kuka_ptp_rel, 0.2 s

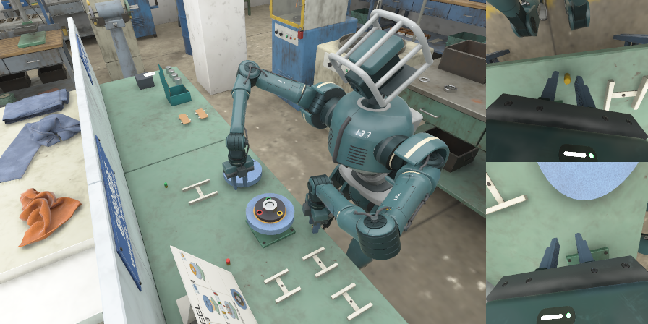R joints 120 38 -133 107 -72 62 150, 443 -198 97, 0 0 -100, -100 6 0, 32. L joints 93 25 -113 130 -103 72 -93, 276 66 23, 1 0 -100, 35 94 0, 32. Torso joints 370. Base. Camera 771 587 912, -31 -71 -63, -89 45 -6

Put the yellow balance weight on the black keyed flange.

L: PTP_REL {A1 0.00, A2 0.20, A3 -0.06, A4 0.08, A5 -0.04, A6 -0.03, A7 -0.10}
L: GRIP(0.0)
